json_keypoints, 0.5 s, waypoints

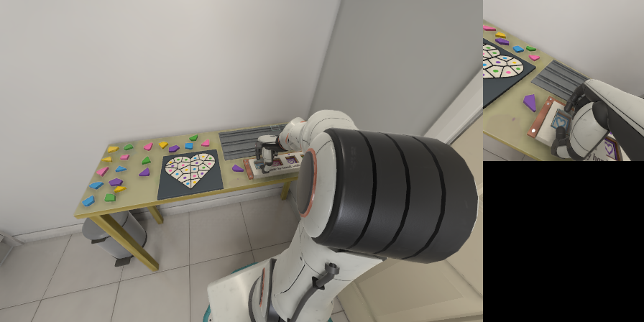R 526 -148 29, 3 17 -99, 99 -15 0, 24, tips 24 35 155, 23 99 157, 9 62 97, -14 58 86, -30 57 78. Base. Camera 18 128 603, 68 -25 -69, -34 -94 0
{"arm": {"points": [522.1, -168.0, 147.2, 503.9, -144.5, 28.9, 547.1, -150.9, 29.1], "thumb": [24.1, 35.3, 155.0], "index": [23.5, 98.8, 156.6], "middle": [9.1, 61.7, 97.3], "ring": [-13.7, 58.1, 86.3], "little": [-30.5, 57.2, 78.3]}, "base": [0.0, 0.0, 0.000]}

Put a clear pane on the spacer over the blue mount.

{"arm": {"points": [522.1, -167.8, 147.3, 503.0, -144.1, 29.0, 548.0, -150.8, 29.2], "thumb": [24.2, 33.7, 155.0], "index": [23.5, 100.3, 156.7], "middle": [9.1, 61.7, 97.2], "ring": [-13.8, 58.2, 86.0], "little": [-30.0, 57.3, 78.3]}}
